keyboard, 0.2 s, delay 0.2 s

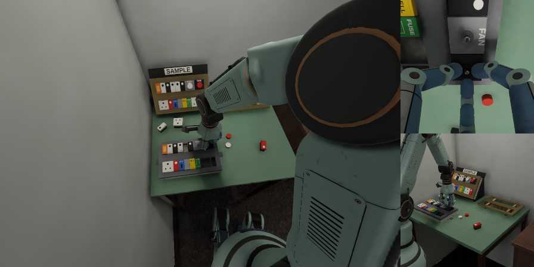R 35 600 305, 0 100 -1, 38 1 92, 14, tips 0 -16 144, 13 8 143, -12 7 143. Base. Camera 666, 0 87 50, 100 0 0

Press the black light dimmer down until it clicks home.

> f7 z10
